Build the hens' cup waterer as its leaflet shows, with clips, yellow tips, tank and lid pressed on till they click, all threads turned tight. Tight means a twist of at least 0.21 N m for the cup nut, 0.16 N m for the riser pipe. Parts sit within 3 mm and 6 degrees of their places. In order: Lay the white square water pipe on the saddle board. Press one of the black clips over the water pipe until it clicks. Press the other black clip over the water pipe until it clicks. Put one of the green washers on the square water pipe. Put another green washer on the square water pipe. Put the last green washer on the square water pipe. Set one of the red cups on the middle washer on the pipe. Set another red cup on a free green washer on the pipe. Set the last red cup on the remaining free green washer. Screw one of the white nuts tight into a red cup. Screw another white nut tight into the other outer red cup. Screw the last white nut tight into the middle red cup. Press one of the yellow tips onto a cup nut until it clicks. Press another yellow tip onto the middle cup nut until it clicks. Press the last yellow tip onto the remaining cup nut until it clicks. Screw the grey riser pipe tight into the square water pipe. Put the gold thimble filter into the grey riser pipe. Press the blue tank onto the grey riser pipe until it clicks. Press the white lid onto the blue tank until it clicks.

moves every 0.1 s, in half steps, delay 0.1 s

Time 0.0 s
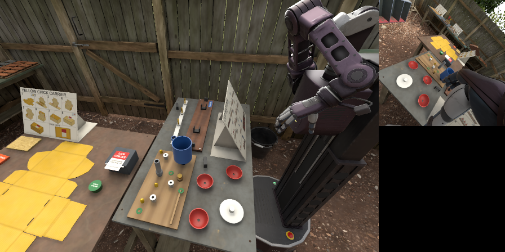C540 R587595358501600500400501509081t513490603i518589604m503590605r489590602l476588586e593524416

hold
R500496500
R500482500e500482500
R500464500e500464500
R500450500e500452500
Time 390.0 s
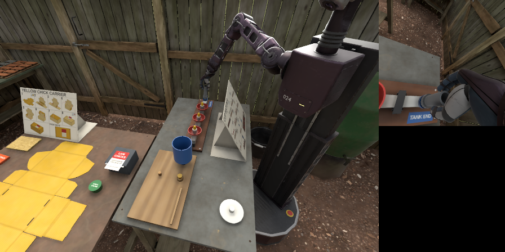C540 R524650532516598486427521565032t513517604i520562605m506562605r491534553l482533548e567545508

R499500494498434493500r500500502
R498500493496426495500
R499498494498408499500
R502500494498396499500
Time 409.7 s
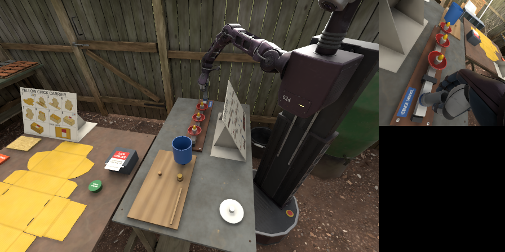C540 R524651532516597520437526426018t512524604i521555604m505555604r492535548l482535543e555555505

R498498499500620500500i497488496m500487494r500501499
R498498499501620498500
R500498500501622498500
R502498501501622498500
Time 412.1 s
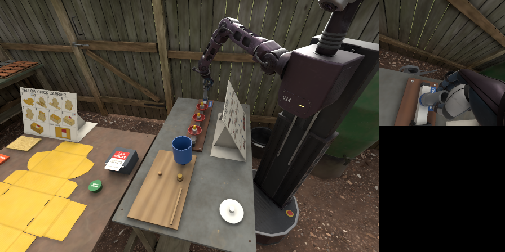C540 R525651532482597482569525568018t512525604i520556605m505556605r492536547l482535543e550548500

R501498496499538502500
hold
Rt503520492i498490497m500490496
Rt503518494i498491498m500491497
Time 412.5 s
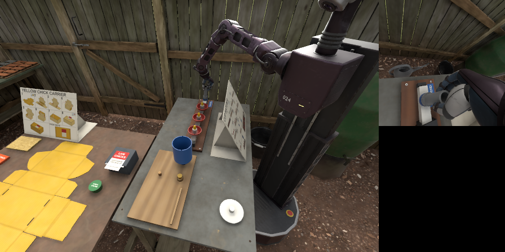C540 R525651532478597486583526550018t512525604i520556605m505556605r492536547l482535543e550550500

hold
R501498496502514501500t503520493i498490497m500490496
R501500496502538501500t504523491i498488496m500488495
R501500496499558502500t503521492m500489496
R501498496499564502500t504518493i498490497m501491496
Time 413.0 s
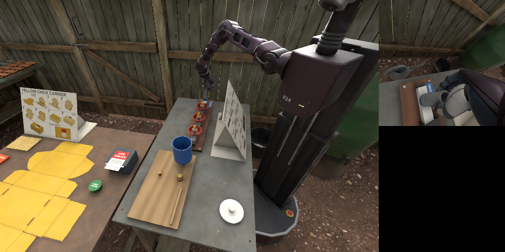C540 R525651532476597491590525536018t511525604i520556605m504556605r492536547l482535543e550551500

R501498496499566502500t506521492i498489497m500489496
R499498494500566500500t508524490i498488496m500487495
R499498494500552500500t510527488i498487495m499485494
R499498494499528502500i498487495
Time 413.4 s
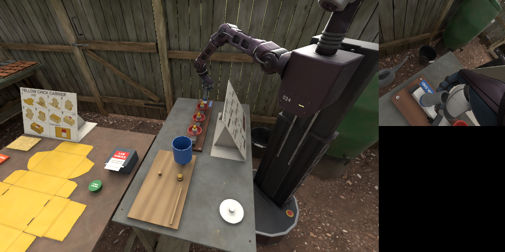C540 R525651532475597502596525492018t507525603i520555605m506557605r492536547l482535543e549555501

hold
Rt513527489
R500498497
Rt511521492i498490497m499488495
R500498497502498501500t504507498i499497499m500496499
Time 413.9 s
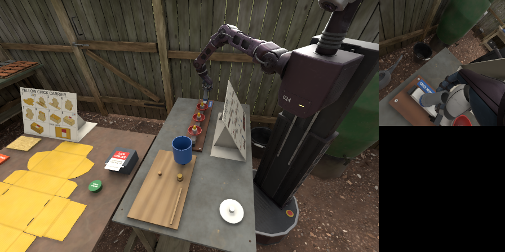C540 R525651532475597504596525486017t507526603i520555604m506557605r492536547l482535543e549556501

R500498497502494501500t500499500i500501500m500501500
R500498497499476502500t500497500i500503500m500503500
R500498500499452502500t500495500i500505500m500506500
R502498501500428500500t503493500i500506500m500506500r500499504l500499503
